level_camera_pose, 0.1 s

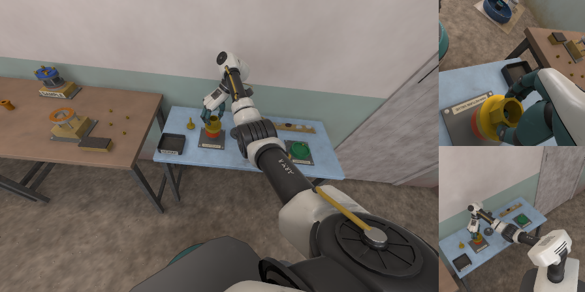R 15 524 537, 0 100 0, -84 0 -54, 38, tips 16 20 124, 24 73 126, 7 73 126, -10 43 56, -22 42 51. Base. Head -30 45. Camera 655, 6 80 60, 100 -8 0
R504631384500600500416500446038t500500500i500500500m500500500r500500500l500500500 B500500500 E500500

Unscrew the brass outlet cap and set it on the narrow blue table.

R504631384500600500416500446022t497520495i498489498m499489497
